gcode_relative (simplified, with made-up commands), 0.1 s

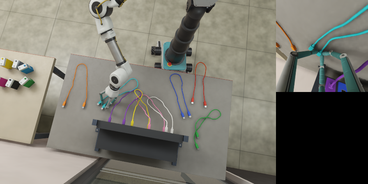R 573 -555 14, 46 -36 -81, 57 82 -3, 11, tips 0 -23 200, 6 4 199, -4 2 198. Base. Camera 713 -332 1218, -20 -1 -98, -3 100 0

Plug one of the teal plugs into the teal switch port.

G91 G1 X0.0 Y0.0 Z0.0 A0.0 B0.0 C0.0 S0.0
M100 (thumb) 0.0 4.3 -0.9
M100 (index) -2.6 -1.6 -1.1
M100 (middle) 1.1 -0.6 -0.5
